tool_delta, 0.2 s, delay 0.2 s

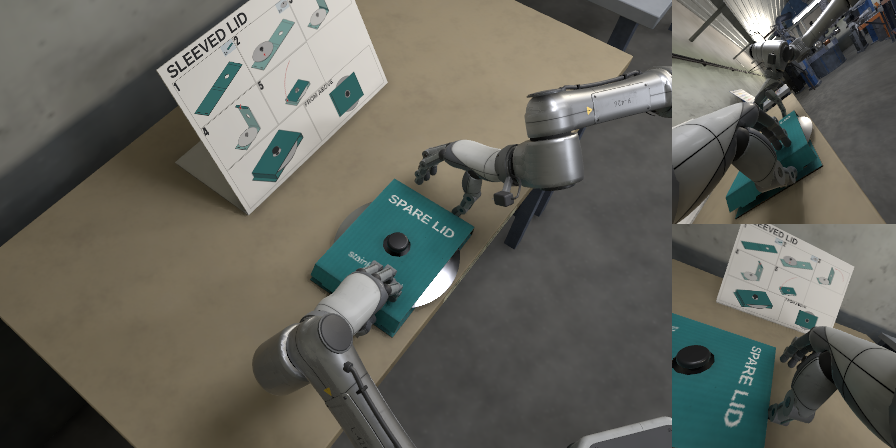R 183 910 637, -29 95 -4, -62 -16 77, 69, tips 12 8 134, 25 93 135, 6 94 135, -11 94 131. L 68 913 420, 28 89 35, -55 45 -70, 34, tips 15 -27 134, 25 -74 135, 6 -79 135, -11 -79 131. Base. Camera 1750, 0 85 53, 100 0 0

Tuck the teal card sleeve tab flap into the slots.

R503499501500500500501t500499500i501499500m500501500r500500500 L501492507494500500508t499505501i500496500m500500500r500500500 B500500500
